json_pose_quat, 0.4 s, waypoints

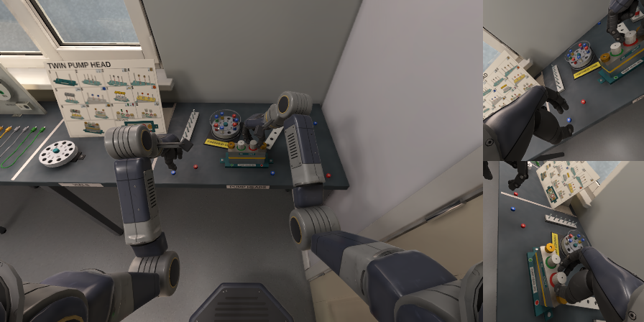R 602 -44 111, 0 -1 -100, 69 72 -1, 23, tips 15 28 124, 24 66 125, 6 66 125, -10 40 65, -21 39 59. L 499 211 133, -1 0 -100, -100 0 1, 29, tips 15 -25 124, 24 -69 125, 6 -69 126, -10 -40 66, -22 -39 60. Base. Head 0 52. Camera 109 0 636, 61 0 -79, 0 -100 0
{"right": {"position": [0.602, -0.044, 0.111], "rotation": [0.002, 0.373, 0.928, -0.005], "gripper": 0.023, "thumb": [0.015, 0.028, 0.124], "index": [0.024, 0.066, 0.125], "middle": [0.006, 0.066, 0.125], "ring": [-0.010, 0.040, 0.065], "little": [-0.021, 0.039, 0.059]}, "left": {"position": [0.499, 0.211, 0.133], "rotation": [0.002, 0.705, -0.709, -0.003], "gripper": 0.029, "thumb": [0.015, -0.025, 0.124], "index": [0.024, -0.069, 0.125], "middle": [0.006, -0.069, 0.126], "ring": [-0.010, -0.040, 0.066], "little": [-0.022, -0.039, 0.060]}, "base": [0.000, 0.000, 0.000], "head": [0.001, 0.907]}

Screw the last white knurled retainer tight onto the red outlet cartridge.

{"right": {"position": [0.602, -0.043, 0.111], "rotation": [0.000, 0.507, 0.862, -0.002], "gripper": 0.005, "thumb": [0.015, 0.035, 0.123], "index": [0.024, 0.062, 0.125], "middle": [0.006, 0.061, 0.125], "little": [-0.022, 0.039, 0.059]}, "left": {"thumb": [0.015, -0.024, 0.124], "index": [0.024, -0.068, 0.125], "middle": [0.006, -0.068, 0.126], "little": [-0.021, -0.039, 0.060]}}
